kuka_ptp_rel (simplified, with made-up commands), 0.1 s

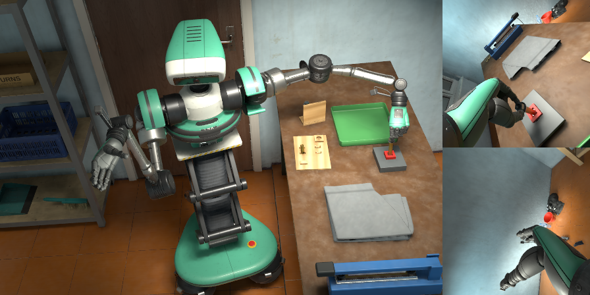R joints 63 1 16 126 -11 -96 101, 515 -365 565, 96 23 17, 28 -88 -39, 96, tips 15 -12 123, 21 106 124, 4 106 125, -13 107 122, -28 104 102. L joints 89 103 -96 51 136 -76 -87, 264 732 135, 1 2 -100, -89 45 0, 6, tips 15 -31 124, 16 -60 125, 7 -45 63, -10 -42 56, -22 -42 51. Torso joints 271. Base. Camera 1652 -223 1574, -74 13 -67, 25 96 -10

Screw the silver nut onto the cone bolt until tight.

L: PTP_REL {A1 -0.18, A2 0.89, A3 0.21, A4 1.47, A5 -0.25, A6 1.33, A7 1.63}
L: GRIP(4.9)
L: SET_thumb({thumb_x 0.0, thumb_y 4.0, thumb_z 1.0})
L: SET_index({index_x -0.1, index_y -4.1, index_z 1.1})
